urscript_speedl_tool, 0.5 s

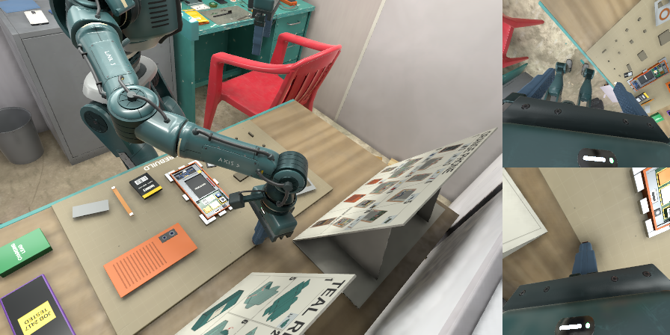R 89 592 349, -14 99 -8, -44 1 90, 0. L 70 341 795, 0 100 0, -25 0 -97, 110. Base. Camera 614, 9 72 69, 99 -12 0

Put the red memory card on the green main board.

speedl(in_tool([0.017, 0.009, 0.003, 0.06, 0.00, -0.38]), a=5) # right
rq_move(255) # right
speedl(in_tool([0.000, 0.000, 0.000, 0.00, 0.00, 0.00]), a=5) # left
rq_move(0) # left
set_base([0.000, 0.000, 0.000])
